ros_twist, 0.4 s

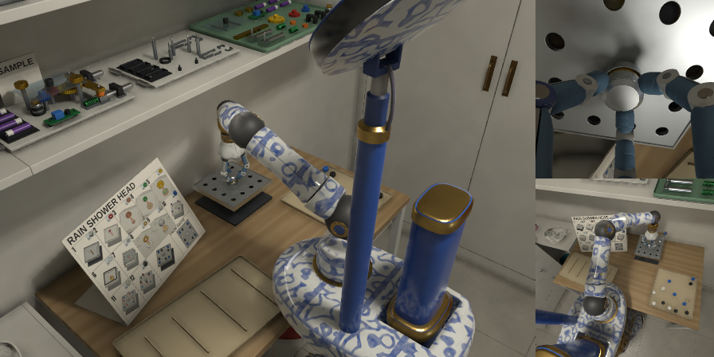R 610 -143 119, 0 0 -100, -96 28 0, 30, tips 0 -24 146, 18 11 145, -21 12 146. Base. Camera -408 829 1118, 53 -61 -59, -76 -65 -2

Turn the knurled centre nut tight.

twist: {linear: {x: -0.001, y: 0.001, z: 0.000}, angular: {x: 0.00, y: 0.00, z: 0.10}}
gripper: {position: 0.033}
thumb: {thumb_x: 0.000, thumb_y: -0.031, thumb_z: 0.011}
index: {index_x: 0.028, index_y: 0.021, index_z: 0.013}
middle: {middle_x: -0.032, middle_y: 0.027, middle_z: 0.016}
cmd_vel: {linear: {x: 0.000, y: 0.000}, angular: {z: 0.000}}
